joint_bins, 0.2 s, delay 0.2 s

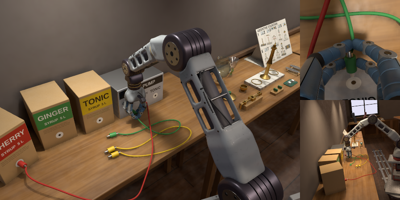R joints 75 40 87 0 55 -89, 443 -598 934, -1 3 -100, 97 23 0, 0, tips 18 -2 145, 18 9 146, -18 16 146, -18 -14 145. Torso joints 405. Base. Camera 659 304 1682, -24 -77 -58, -95 30 0

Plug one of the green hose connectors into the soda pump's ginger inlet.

128 130 125 128 130 127 0 128 128 128 128 128 128 128 128 128 128 128 128 128 128 128 128
